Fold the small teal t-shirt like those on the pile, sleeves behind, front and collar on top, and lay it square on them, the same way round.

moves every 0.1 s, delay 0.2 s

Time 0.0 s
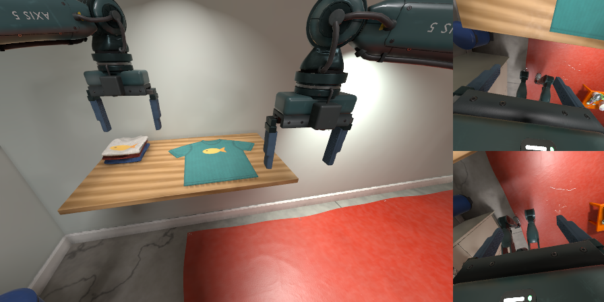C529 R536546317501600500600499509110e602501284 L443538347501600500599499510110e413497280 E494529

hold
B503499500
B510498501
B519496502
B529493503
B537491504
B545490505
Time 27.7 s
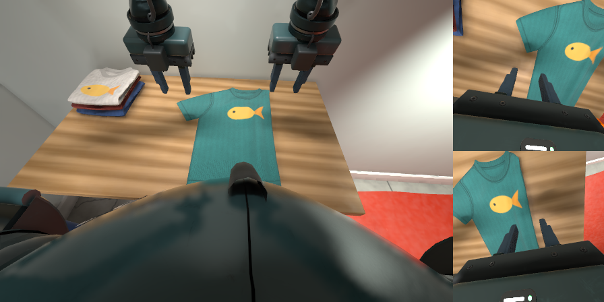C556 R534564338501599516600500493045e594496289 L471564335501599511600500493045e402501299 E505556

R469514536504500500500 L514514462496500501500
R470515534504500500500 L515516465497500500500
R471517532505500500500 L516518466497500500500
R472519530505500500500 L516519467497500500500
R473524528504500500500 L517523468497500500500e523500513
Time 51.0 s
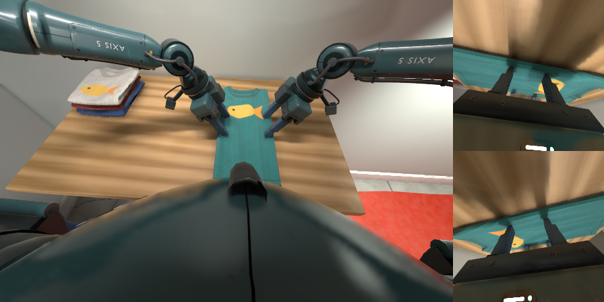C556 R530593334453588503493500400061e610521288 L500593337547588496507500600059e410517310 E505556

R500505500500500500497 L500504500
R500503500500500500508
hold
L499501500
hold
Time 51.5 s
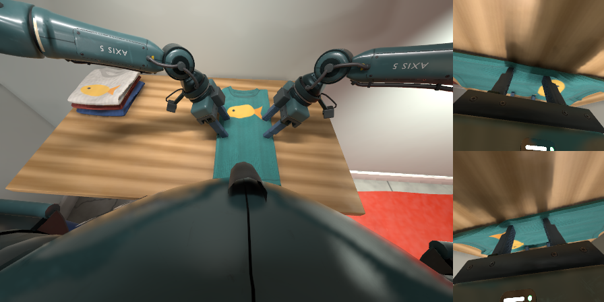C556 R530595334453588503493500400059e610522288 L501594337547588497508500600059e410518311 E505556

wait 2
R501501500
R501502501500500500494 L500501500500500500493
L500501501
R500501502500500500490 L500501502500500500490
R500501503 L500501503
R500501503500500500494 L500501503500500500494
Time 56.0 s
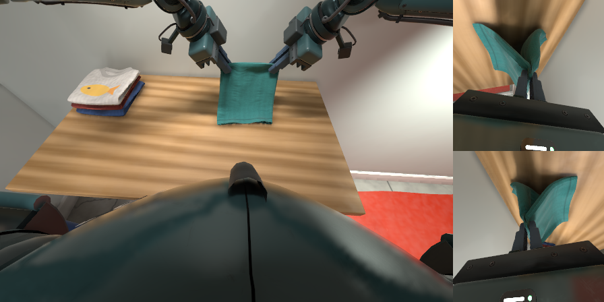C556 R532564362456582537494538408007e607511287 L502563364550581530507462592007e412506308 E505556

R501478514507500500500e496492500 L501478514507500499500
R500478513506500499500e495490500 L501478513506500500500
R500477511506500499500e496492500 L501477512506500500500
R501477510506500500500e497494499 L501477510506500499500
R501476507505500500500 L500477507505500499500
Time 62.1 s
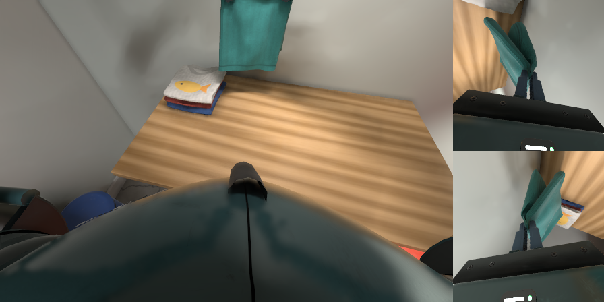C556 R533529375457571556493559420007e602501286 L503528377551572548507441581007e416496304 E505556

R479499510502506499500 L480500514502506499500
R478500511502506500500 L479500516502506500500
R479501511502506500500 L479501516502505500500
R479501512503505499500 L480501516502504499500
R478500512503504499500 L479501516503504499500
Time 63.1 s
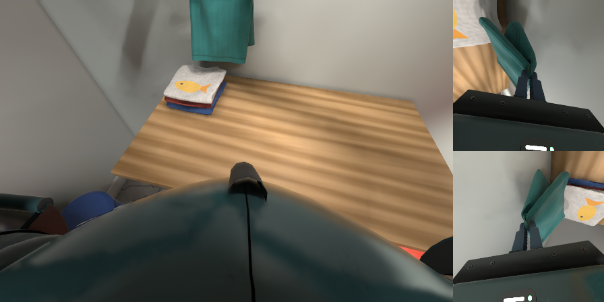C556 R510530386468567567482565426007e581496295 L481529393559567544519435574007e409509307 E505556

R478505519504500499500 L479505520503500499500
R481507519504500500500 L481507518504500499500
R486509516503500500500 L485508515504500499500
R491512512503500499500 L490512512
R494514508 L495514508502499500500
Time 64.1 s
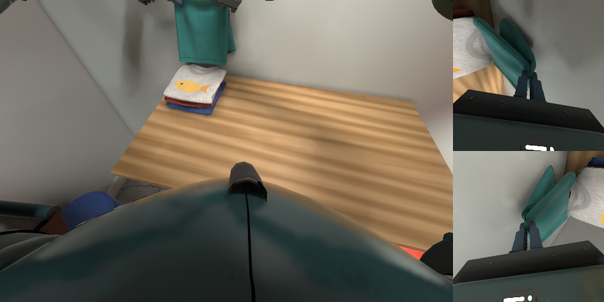C556 R496539400470561573483572433007e562504303 L468539407561562550517428568007e409519310 E505556

hold
hold
hold
hold
hold
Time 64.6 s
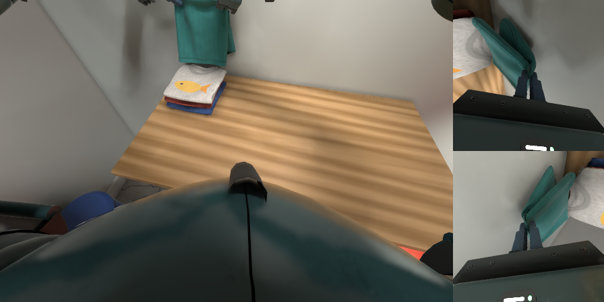C556 R496540400470561573483572433007e562504303 L468539407561562550517428568007e409519310 E505556

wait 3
R499505495e501495498 L499506495
R497510488e503491496 L497511488e484501491
R494510480501500499500 L494511480501500499500e475501485
R493510475502500499500 L493509474502500499500e469502479
R493512474503500499500 L493513472502500499500
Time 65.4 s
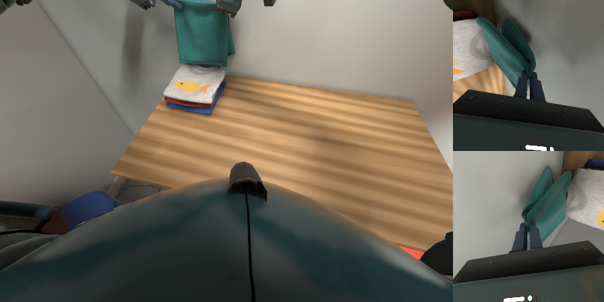C556 R496542397470561573483572433007e563502302 L467541404561562550517428568007e405519308 E505556

R493516475503500500500 L494516474503501499500
R493518477503500500500 L495519477503501499500
R494519478503500499500 L495520478502500499500
R495518480502500499500 L495518480502500500500
R496516484502500500500 L496515483502500500500
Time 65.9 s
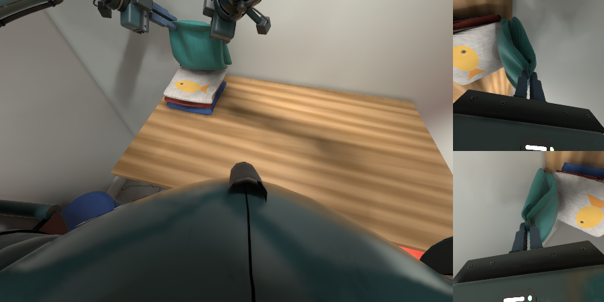C556 R492550383470558576484575436007e565494298 L464549390562558553516425564007e390522297 E505556

R497512489 L497512488502500499500
R498509492501500500500 L498509492
R499504496 L499505496
R500501499
L500500500
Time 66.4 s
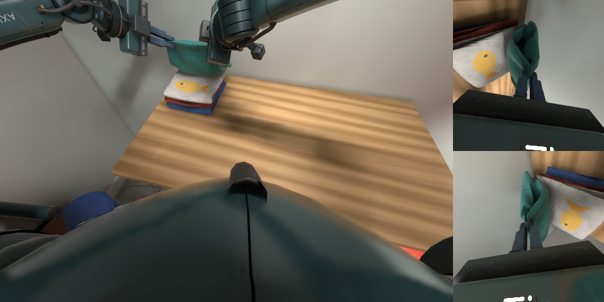C556 R490558375471556578485577439007e565496299 L461557382562555555515422561007e384526291 E505556

hold
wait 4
R499504497 L499504496
R498508493501500499500 L498508492501500500500
R497512489 L497512490
R497514487501501500500 L497514488
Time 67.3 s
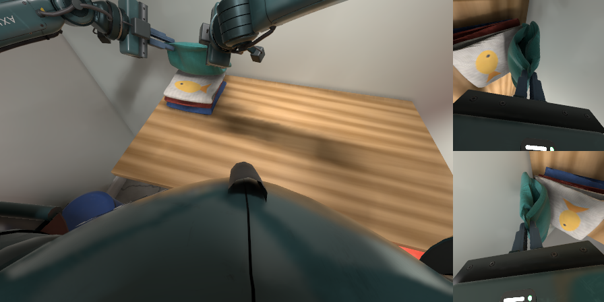C556 R490559374471556578485577439007e565496299 L461558381562556555515422561007e383526290 E505556

R497515487 L497515486501501500500
R496515487501500500500 L496515485
R496515486 L496514486501500499500
R496515486502500499500 L497514486502500499500e494501490
R496514486 L497514486e494501490
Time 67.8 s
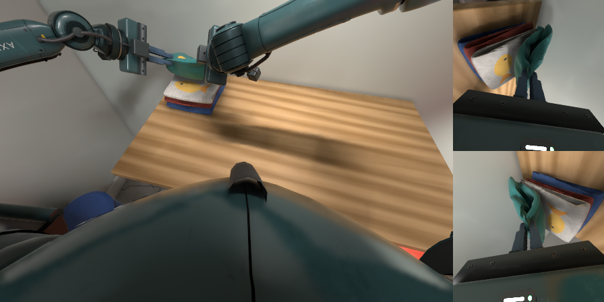C556 R488566367471555579485579440007e565500301 L459565374562555556515421560007e379529285 E505556

R497514486501500500500 L497513486
R497513488 L497514487
R497512489 L497511489
R498508492 L498508492
R499505495 L499506494
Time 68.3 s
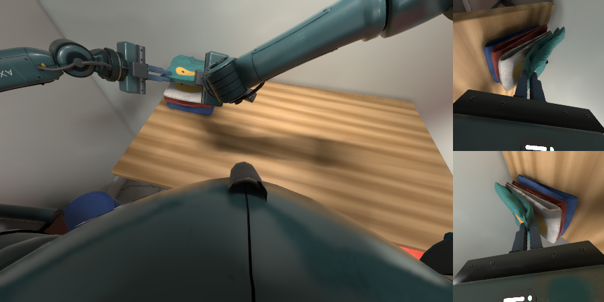C556 R486574360472553580485580442007e563504303 L458573367563553557515420559007e375531279 E505556

R499503497
hold
R500500500 L500500500
hold
R500500500500500500517 L500500500500500500517
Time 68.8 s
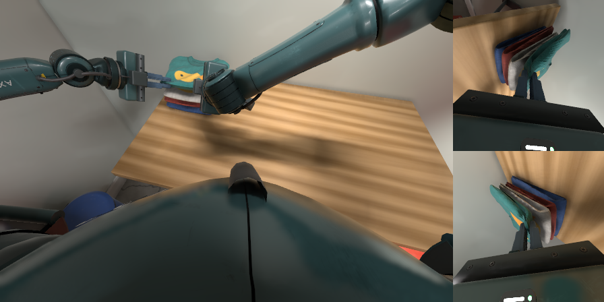C556 R486577357472553580485580442007e563506304 L457576364563553557515420559007e374532277 E505556

hold
hold
hold
R500500500500500500503 L500500500500500500503
R502501496 L497501497
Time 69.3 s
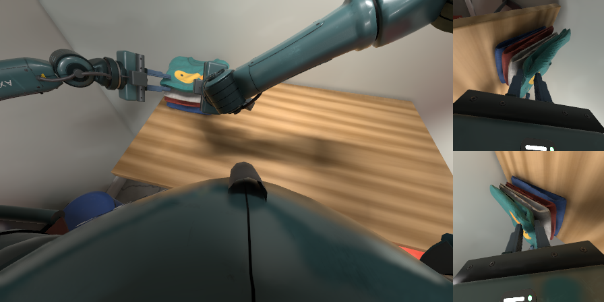C556 R486577357472553580485580441024e563506304 L457576364563553557515420559024e374532277 E505556

R504502491 L492502494
R505502489e503497498 L490502492
R506501489e503496498 L490501492500500500503
R506501488e504496498 L490500492
R506500488499500500503 L490500492
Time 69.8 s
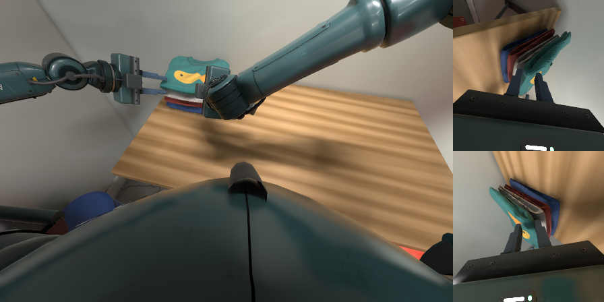C556 R487577353471553580485580441027e564505304 L454576362563553557515420559030e373532274 E505556

R505500488 L489500492499500500500
R505499488499500500500 L490499492498500500500
R505494487497500501500 L490495490496500501500
R505487486494500502500 L489487490494500502500
R504480487490500502500 L489479491491500503500
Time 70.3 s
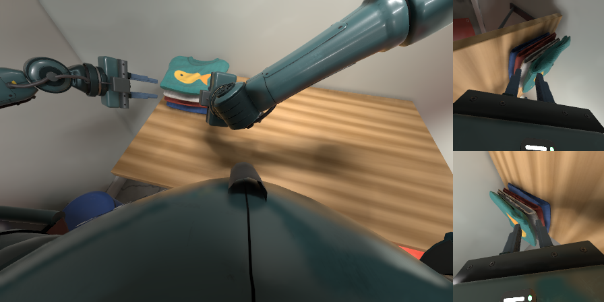C556 R491577346471555579485579440030e567504303 L448576357563555555515422560030e370533267 E505556

R504474490487500502500e516473483 L490474494487500503500
R503471495485500503500e516473481 L493472498486500504500
R502471499485500504500e515478482 L496471501485500504500
R503471503485500504500e514484484 L499471505484500504500
R504471506484499504500e515492489 L501472508485500504500
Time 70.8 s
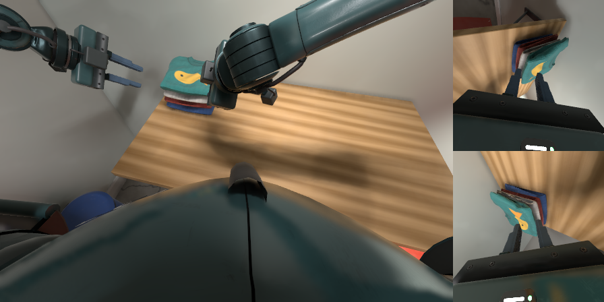C556 R493564341469569565481563424030e575493295 L443563353559569542519437576030e370531266 E505556

R503476506486499504500 L502477508488500504500
R502484506491499503500 L502484508491500503500
R502493504495500501500 L501492505
L500498502499500500500
hold
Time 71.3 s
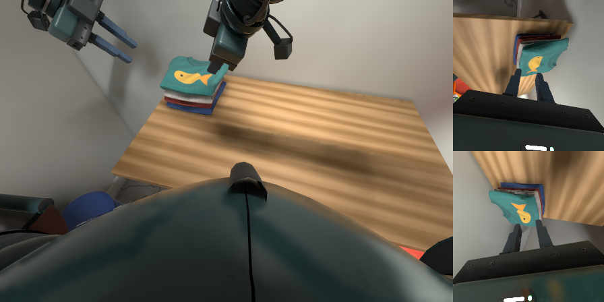C556 R494551344463580548478543412030e581489291 L443550357555580525522458588030e376522279 E505556

hold
hold
hold
R503502508499500499470 L500503510500499501470
R508505518 L500505521499499502500e510493514
R511509527498501498500 L501509529499499503500
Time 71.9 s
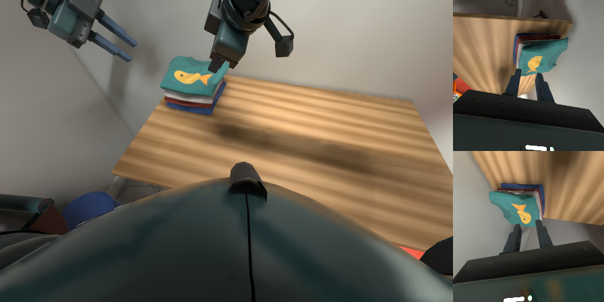C556 R495551345464580547478542412030e582490291 L443550358555580525522458588030e377522280 E505556

R513511531498502497500 L501510533499499503500
R512513531498502497500 L500513534499498503500
R512515530497501498500 L501514534500498504500
R511516529497501498500 L503515532500499504500
R511516529498502497500 L505516531499499504500
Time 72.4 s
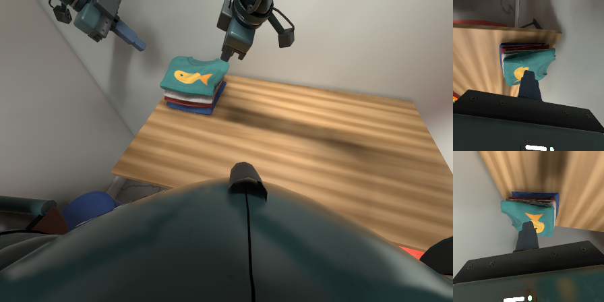C556 R501557360468584545478539411000e581497296 L444556375550583524522461589000e386520292 E505556

R511517529498502497500e488514510 L505518530499498504500
R510519529497501497500e485516511 L506519529500498504500
R509522529497502496500 L507521528500498505500
R506524528497502497500 L508522527499498505500
R503523521498501498500 L506522520
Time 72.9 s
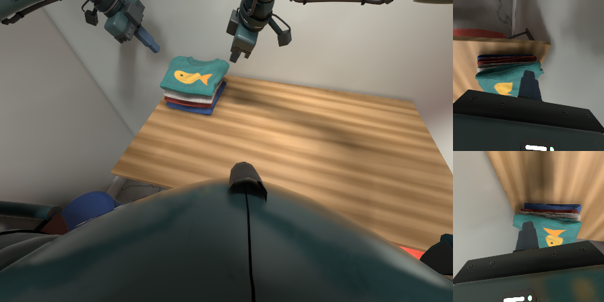C556 R507567377475588541478536409000e575506302 L447566392542587524523464590000e400521305 E505556

R500521513 L505520512500499502500
R497517507 L504516506
R497513504 L504512502
R498507502 L502507500
hold
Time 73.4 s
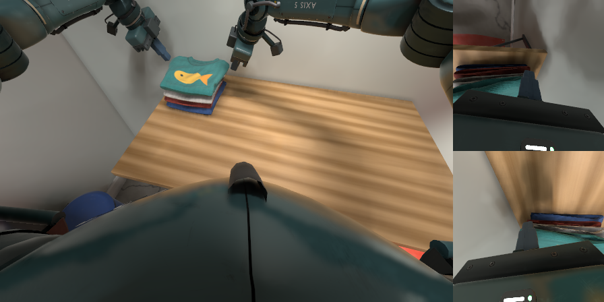C556 R507578385477589539477534409000e567517307 L450577399538590524523466591000e412526313 E505556

hold
hold
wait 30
R498500500 L502500499
R496501499 L503501497
R495501499 L503502496
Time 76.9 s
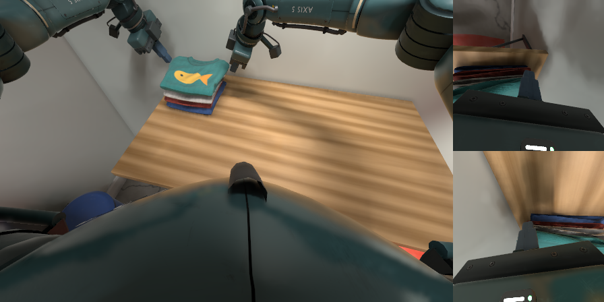C556 R507579386477589539477534409000e566518307 L450578399538589524523466591000e412527313 E505556

R494501499 L504502496
R493501500 L506502497
R493502500 L506502497
R494502501 L506502497
R495501501 L506501497
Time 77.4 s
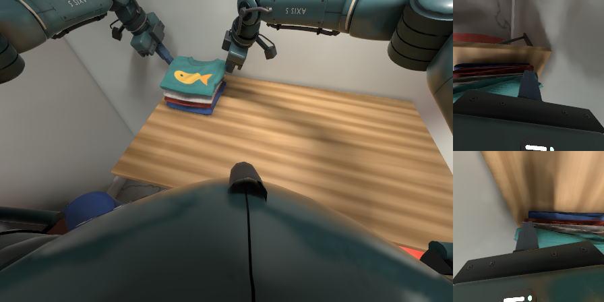C556 R504580385477589539477534409000e564518308 L453578397538589524523466591000e411527312 E505556

R494501500 L507501498e501497500
R494501501 L507501498e501497500
R495501501 L507501498e501498500
R496500501 L505502499
R497500501 L504501499
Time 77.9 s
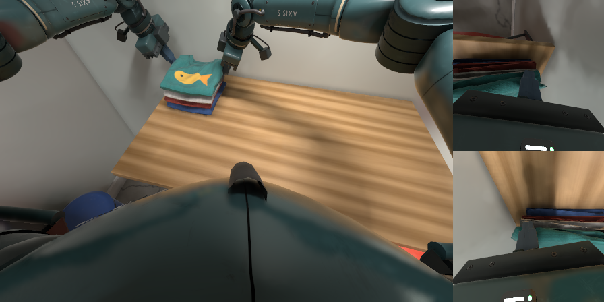C556 R500580386478589539477534409000e561519308 L457579396538589524523466591000e411526312 E505556

L503500499
R499500500
hold
hold
hold
hold
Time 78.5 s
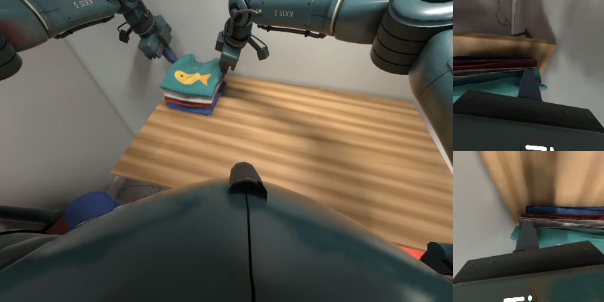C556 R499580386477589539477534409000e559520308 L458579396538589524523466591000e411526312 E505556

hold
R504500499 L496501501
R509500498 L491500502
R510500498 L489500503
R510500498 L489500503
R510500498 L489500502
R510498497 L489499502
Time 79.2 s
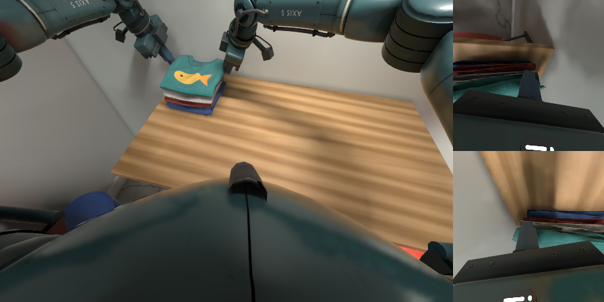C556 R503580385477589539477534409000e563519308 L454579397538589524523466591000e410526312 E505556

R509493495 L489494501
R509487492 L489487498
R507481488 L488481494
R505478486 L489477491
R502477484500500500500 L492476487500500499500
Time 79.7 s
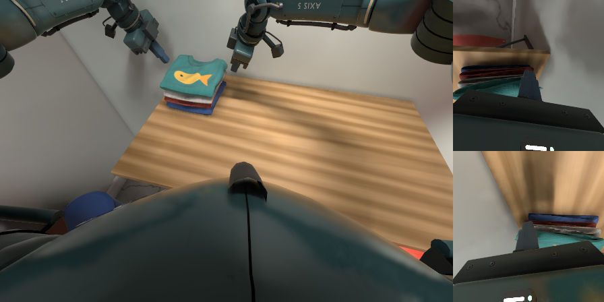C556 R508576382477589539477534409000e569516306 L448575396538589524523466591000e409526311 E505556

R499477483501499501500 L494477484501501498500
R496476481502499502500 L496477482501501497500
R494478481503499503500e511481489 L497478481501502496500
R495483485503499503500e508485491 L498483484500502496500
R496489489501499502500e506491494 L499489489500501497500
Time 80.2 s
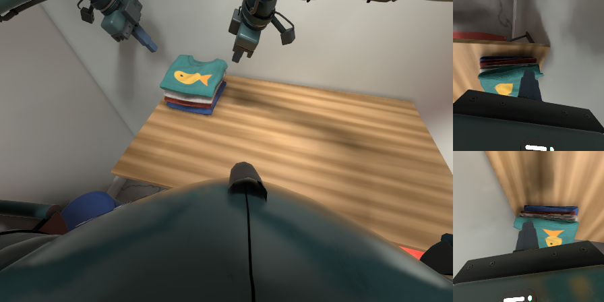C556 R508563372475588541477536410000e577506302 L444562388541588525523464590000e399520304 E505556

R498495495500499501500 L500495495
hold
R500501500
hold
R500499499500500500511 L500499499500500500511
R498494494 L500494494
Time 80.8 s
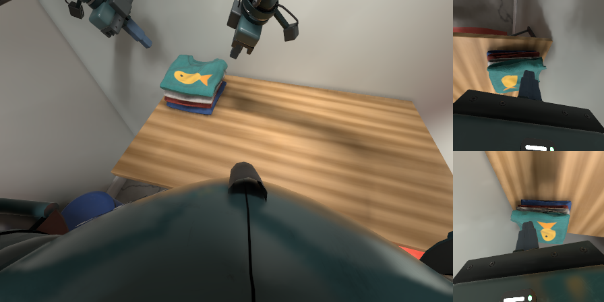C556 R506559368472586543478537410000e579501299 L444558384545586524523463590000e394519300 E505556

R496487488499500500530 L500487487499500500529
R495482481498500500500 L501481479498500500500e491489488
R495479476498500501533 L502479475498500501530
R495480473497500501500 L503480472497500501500
R495482473497500501534 L502483471496500501532
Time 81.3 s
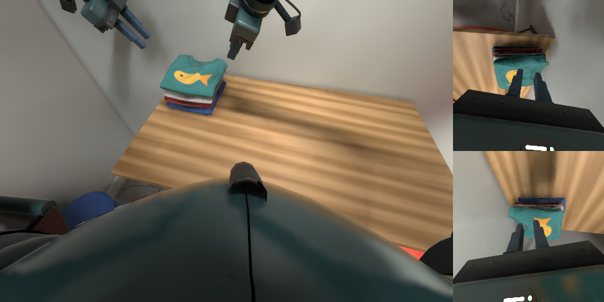C556 R505554363472587541477536409026e580498297 L444553379545586523523464590028e391516297 E505556

R495484473496500501500 L503485471496500500500
R498487472496500500536 L504486470496500500533
R500489470496499501500 L504488469496500501500
R503489469495499501533e512490488 L505490468495500502530
R505492470495500501500 L505492470495500501500
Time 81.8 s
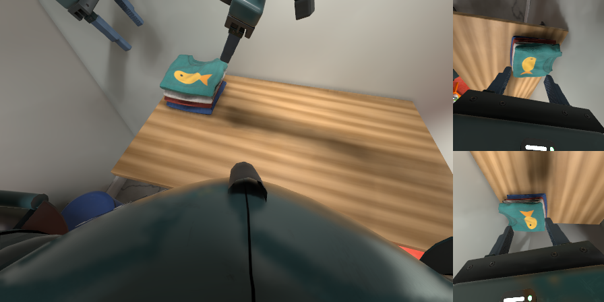C556 R502545348471588536477530408071e583491291 L446544363543588518523470593073e386513289 E505556

R506494473495500501522 L504494474495500501519
R505497480496500501500 L503497481496501501500
R504498487 L503498487497501500500
R502499493498500500500 L501499493
R501500498499500500500
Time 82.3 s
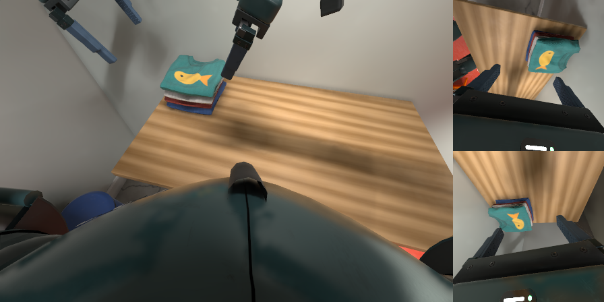C556 R505541333469590529476522405110e590488286 L448540348541591511524478595110e382512284 E505556

hold
R500500500
hold
hold
hold
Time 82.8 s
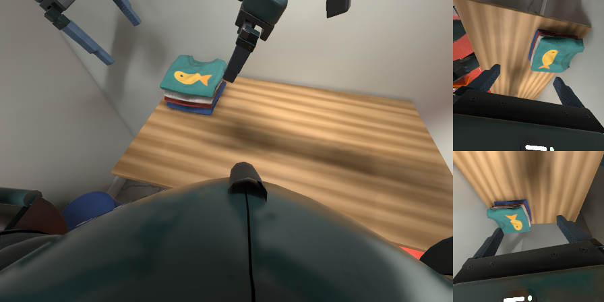C556 R505541331468591528476521405110e591488285 L448540346541591509524479595110e382513284 E505556

hold
hold
hold
hold
hold
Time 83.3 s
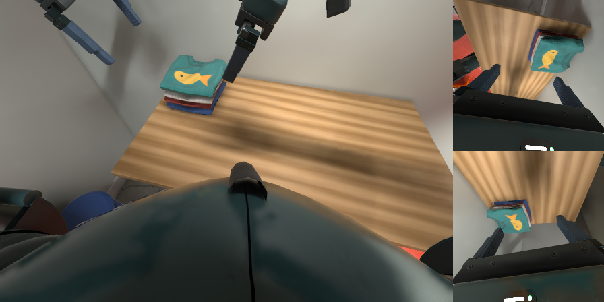C556 R505541331468591528476521405110e591488285 L448540346541591509524479595110e382513284 E505556

done
